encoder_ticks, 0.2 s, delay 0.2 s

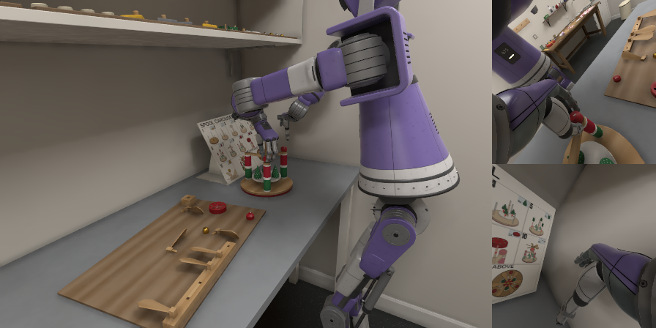R joints -64 132 30 108 25 -79 141, 490 -400 172, 27 -32 -91, 59 -69 42, 96, tips 15 -12 123, 21 106 124, 4 106 125, -13 107 122. L joints 87 2 -95 65 104 -107 -139, 380 -13 158, -1 -2 -100, 91 -41 0, 21, tips 15 -28 124, 24 -64 125, 6 -64 125, -10 -43 55. Torso joints 521. Base. Camera -135 899 501, 53 -78 -33, -84 -54 -4
1324,3552,2390,3274,2333,1149,3647,96,15,-12,123,21,106,124,4,106,125,-13,107,122,3039,2075,972,2786,3227,830,462,21,15,-28,124,24,-64,125,6,-64,125,-10,-43,55,521,0,0,2048

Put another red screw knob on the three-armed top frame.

1325,3552,2390,3274,2334,1149,3646,96,15,-12,123,21,106,124,4,106,125,-13,107,122,3039,2074,973,2783,3227,829,460,29,15,-24,124,24,-69,125,6,-68,125,-10,-43,55,521,0,0,2048
